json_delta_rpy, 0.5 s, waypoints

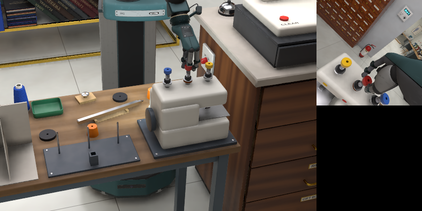R 692 182 267, 0 0 -100, 97 26 -1, 2, tips 2 34 124, 28 58 126, 7 45 70. Camera 2134 -47 1090, -83 7 -56, 8 100 2

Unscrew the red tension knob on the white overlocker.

{"arm": {"position": {"x": 0.8, "y": -0.5, "z": -0.2}, "rotation": {"roll": 0.1, "pitch": 0.0, "yaw": 0.0}, "grip": 0.16, "thumb": {"thumb_x": 8.0, "thumb_y": -9.7, "thumb_z": 0.0}, "index": {"index_x": -7.3, "index_y": 10.5, "index_z": 0.0}, "middle": {"middle_x": 0.0, "middle_y": 0.0, "middle_z": 0.1}}}
